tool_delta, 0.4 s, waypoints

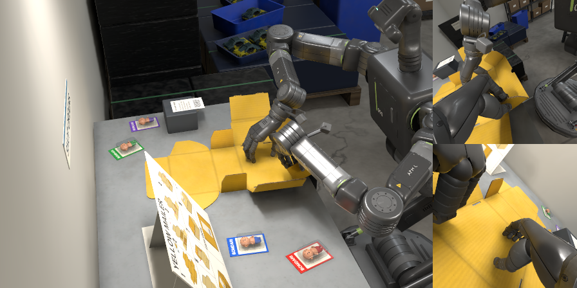R 103 1068 1432, 0 100 0, -93 0 -37, 55, tips 16 13 125, 21 83 126, 4 83 125, -12 83 121, -27 85 109. L 209 1017 1310, 27 96 5, 16 1 -99, 0, tips 15 -37 125, 21 -49 125, 4 -51 124, -12 -50 122, -27 -49 109. Base. Camera 1085, -3 58 82, 100 5 0

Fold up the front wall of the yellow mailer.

R499497511503500499504t500498500i501502500m500503502r500501500l499499500 L475501493500537499500t502480493i499506497m500501499r500503499l500500500 B500500500
